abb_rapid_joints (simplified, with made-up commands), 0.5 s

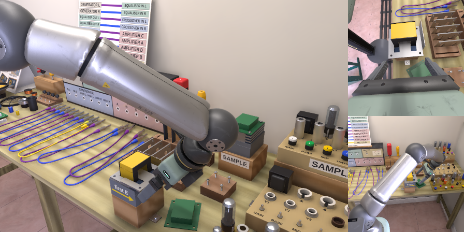R joints 56 51 8 74 18 85 -146, 436 -357 121, 0 62 -78, 100 0 0, 104. Torso joints 514. Camera 22 -727 539, 72 56 -41, 61 -79 -3
MoveAbsJ [56.1,51.3,8.0,74.3,17.7,85.5,-145.6], v10, fine, tool0;
g_MoveTo 104.3;
Set_torso [513.8];

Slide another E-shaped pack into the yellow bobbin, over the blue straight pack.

MoveAbsJ [56.0,51.5,7.9,73.7,17.4,85.5,-145.5], v10, fine, tool0;
g_MoveTo 68.3;
